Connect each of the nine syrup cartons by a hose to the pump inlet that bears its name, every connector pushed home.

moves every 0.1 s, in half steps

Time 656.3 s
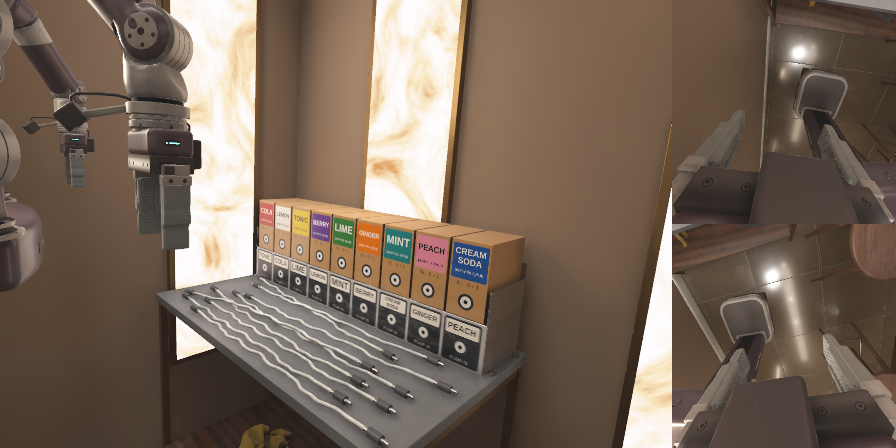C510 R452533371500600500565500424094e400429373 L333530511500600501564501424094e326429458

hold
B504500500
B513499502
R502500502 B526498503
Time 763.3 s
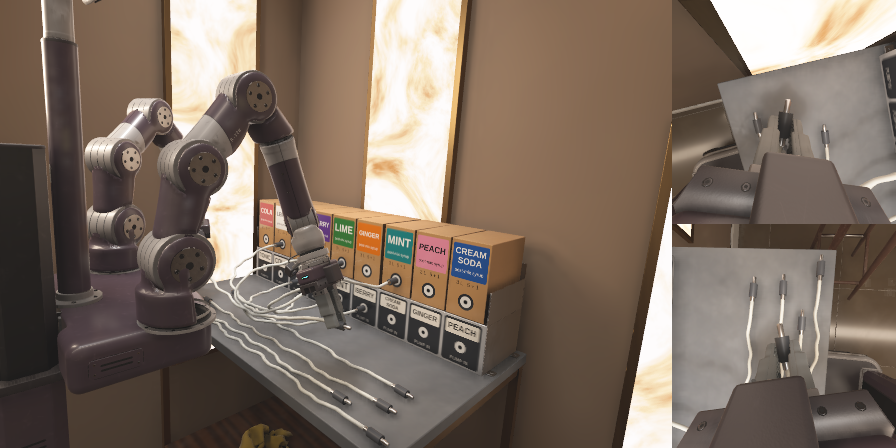C510 R507591446536591479448501415016e460478434 L389590574494592539595493532016e381482511

R440454441498490500500 L435458434500508498500
R444462444498490502500e423482427 L440464441502506498500
R452468451498492502500 L449468449503506495500
R462476464 L462476464506504497500
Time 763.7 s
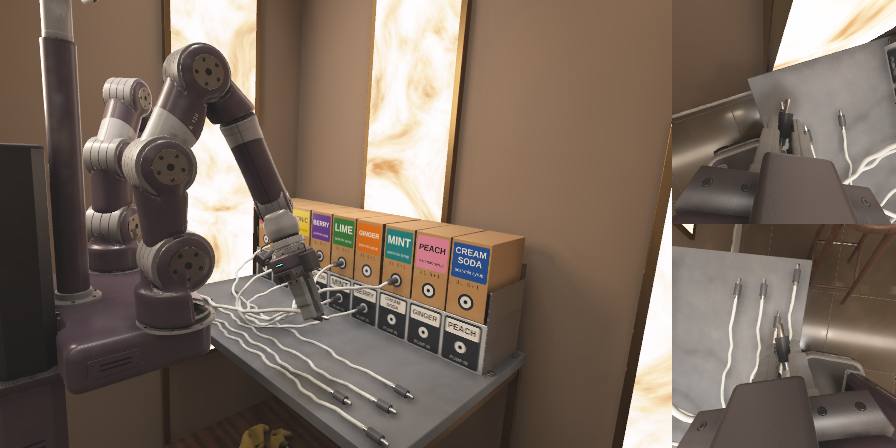C510 R497583436538590481454501411016e443473419 L377583563498591540596490527016e374473499

R474484476498498502500 L470482477506502499500
R486490486500498502500e474500478 L482488487504502499500e494504462
R495496495500498500500e479510483 Le497514466
Re486516486
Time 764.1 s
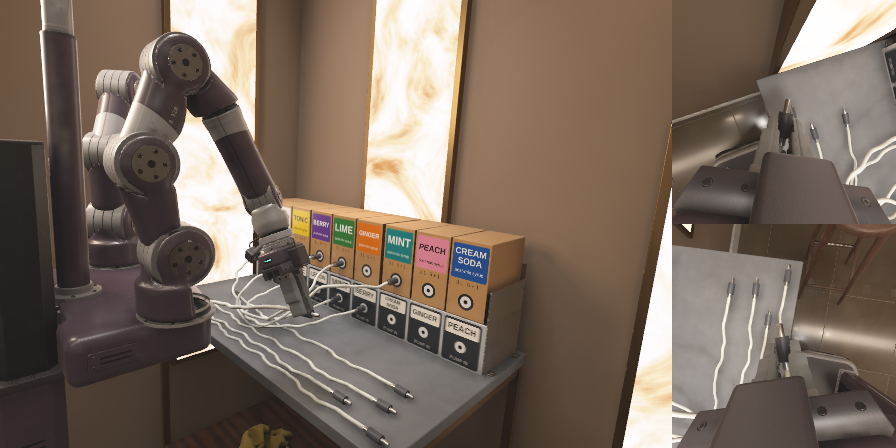C510 R492580431538591482456500410016e438472414 L372580559499590544596489525016e373471494

hold
hold
hold
hold
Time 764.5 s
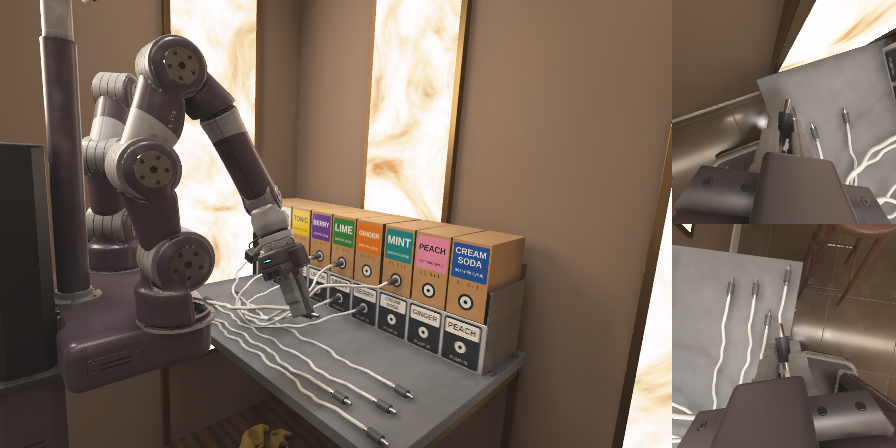C510 R492580431538590481456500410016e437473413 L372580559500590544596489525016e373473492

hold
hold
L500500498
hold
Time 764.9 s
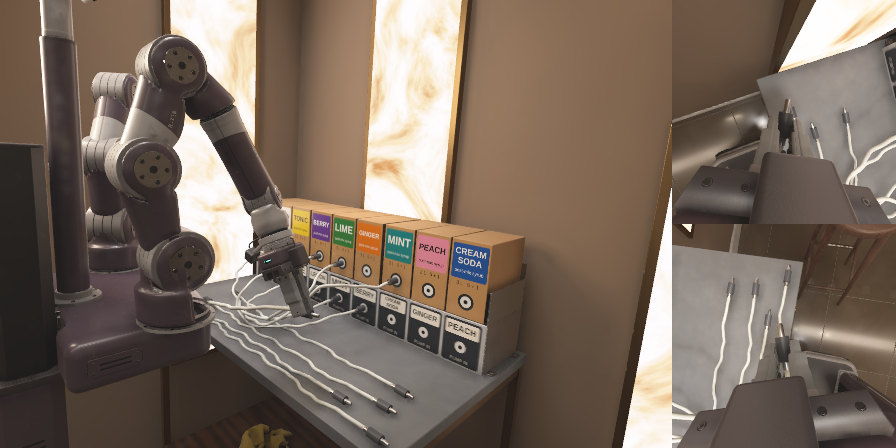C510 R492580431538590481456500410016e438473413 L372580559500590544596488525016e373473492

hold
hold
R511496508500496500500 L516496501500504498500
R523490519500492500500 L537492502499508496500
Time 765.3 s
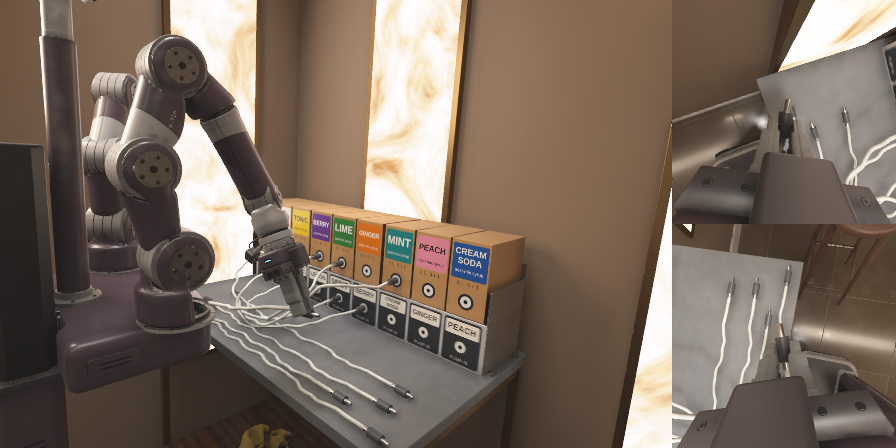C510 R492580431538590481456500410016e438473414 L372580558500590544596488524016e373473492

R542484532500484500500 L568488505499514496500
R558478543500478500500 L595482509499518496500
R569474552500474500500 L615480508499522494500
R572472555500472500500 L625478508499524494500
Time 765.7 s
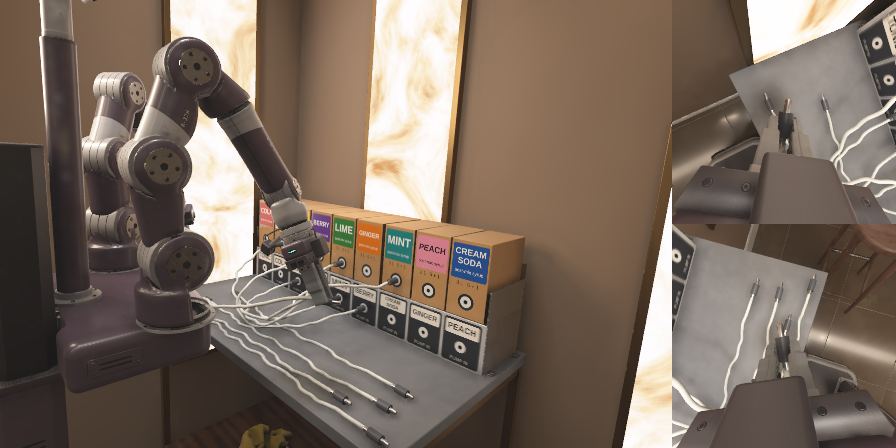C510 R504576440540591487470500405016e443472418 L389577560508590543598486513016e375472492

R572472555500470500500 L627480506501526492500
R572472555502470500500 L627480506501526492500
R572472557502472500500 L625480506501524492500
R570472556500472498500 L624480504501524492500
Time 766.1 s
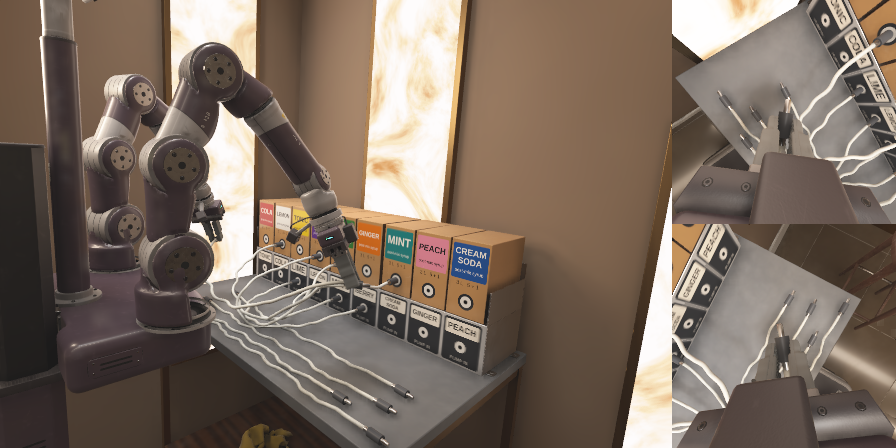C510 R519571452541591496490500400016e451473423 L414573562518589541598482496016e380473495

R569476548500472498500 L621482495500524490500
R565480536502472500500 L617484483500524490500
R558484521502474500500 L612486464499524492500
R554490507500474498500 L609488448499524492500
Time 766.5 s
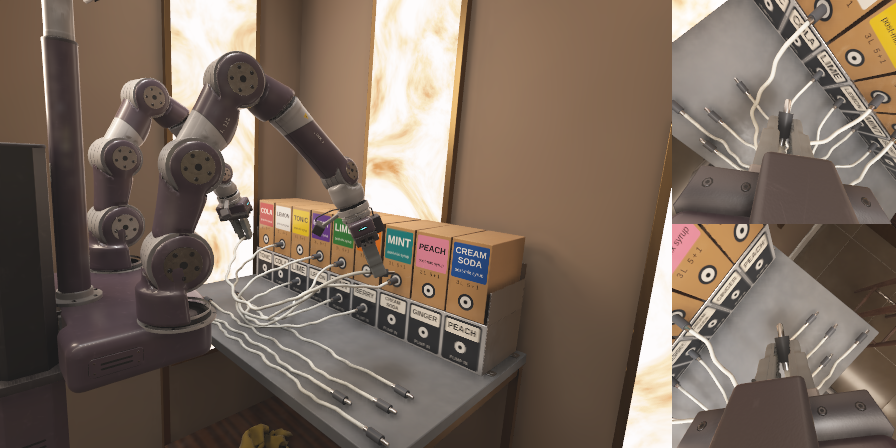C510 R531567460542591504508500400016e459475427 L436570561528588538596478482016e387474498

R551494500500474498500 L605490436499524492500
R550496496500474500500 L603492435499524492500
R550496496500474500500 L603492433497524492500
R550496496500474500500 L605494432497524492500
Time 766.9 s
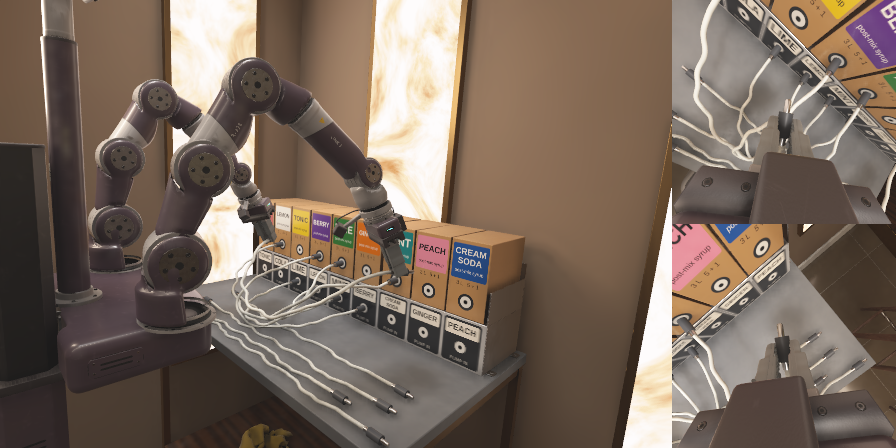C510 R544566460540591512528500404016e467477427 L460568547538587531590473465016e394475497

R548496496500474500500 L603492433497524494500
R548494494500474500500 L600492431497522494500
R548494494500474498500 L600492431495522493500
R548496496500474498500 L601492433495524493500
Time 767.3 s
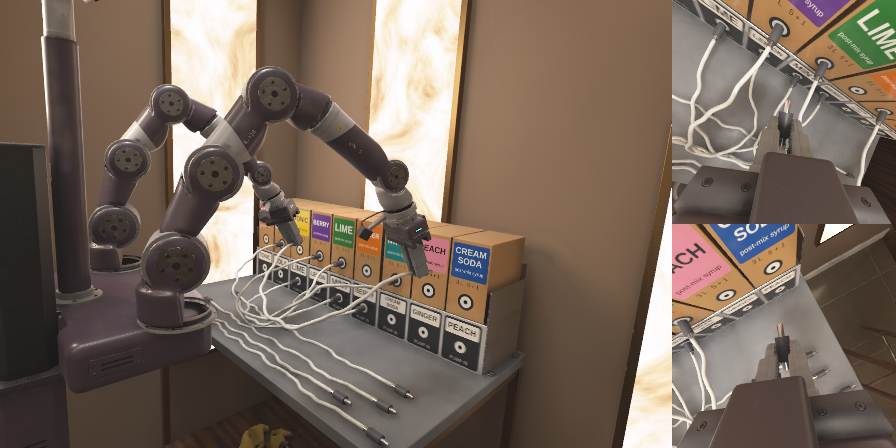C510 R553566460537591518543500410016e475480427 L478567535544586524584470454016e403478496

R548496496500474498500 L603492433495524493500
R548498496500474500500 L601494433497522492500
R544504499500476500500 L598504440497522494500
R537512502500480500500 L595518450495522495500
